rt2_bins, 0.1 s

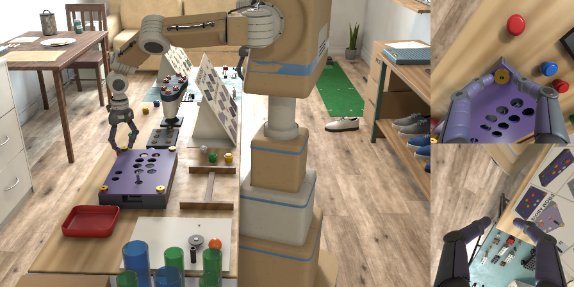R 238 -369 162, 0 0 -100, 72 69 0, 36, tips 0 -27 146, 0 26 147. L 493 281 73, 0 0 -100, -43 -90 0, 27, tips 0 22 146, 0 -21 147. Base. Camera -313 1497 749, 32 -84 -43, -94 -35 -2

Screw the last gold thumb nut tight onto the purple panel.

0 128 128 128 128 128 128 182 128 128 128 128 128 128 128 128 128 128 128 128 188 128 128 128 128 129 128 128 128 128
